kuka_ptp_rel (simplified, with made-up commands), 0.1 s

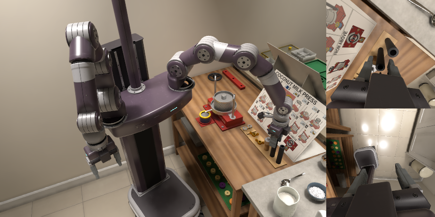R joints 31 -9 30 122 1 37 -31, 282 -319 1098, 1 0 -100, -1 -100 0, 78. L joints 31 54 29 65 0 33 -22, 462 429 870, 0 0 -100, 16 -99 0, 42. Torso joints 800. Base. Camera 931 -422 1831, -68 38 -63, 56 82 -11

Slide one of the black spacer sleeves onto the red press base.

L: PTP_REL {A1 -0.03, A2 -0.18, A3 0.03, A4 0.14, A5 -0.01, A6 0.07, A7 0.04}
L: GRIP(1.9)
